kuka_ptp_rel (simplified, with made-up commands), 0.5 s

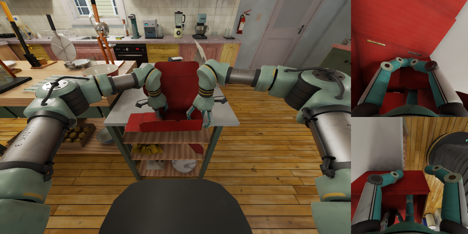R joints 102 27 -100 90 -111 103 58, 530 -125 880, 0 1 -100, -88 47 0, 61, tips 0 -24 147, 39 23 147, -40 24 146. L joints 95 21 -95 78 -116 96 81, 595 81 856, 11 -9 -99, 60 80 0, 1, tips 0 2 144, 2 -7 144, -14 7 144. Torso joints 243. Base. Head 0 42. Camera 104 -1 1286, 74 0 -67, 0 -100 0

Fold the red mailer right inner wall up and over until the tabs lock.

R: PTP_REL {A1 -0.26, A2 0.22, A3 -0.20, A4 0.01, A5 -0.24, A6 -0.24, A7 -0.11}
R: GRIP(42.6)
R: SET_thumb({thumb_x 0.0, thumb_y 5.3, thumb_z -1.9})
R: SET_index({index_x -7.7, index_y -4.4, index_z -0.9})
R: SET_middle({middle_x 8.2, middle_y -5.3, middle_z -1.3})
L: GRIP(36.4)
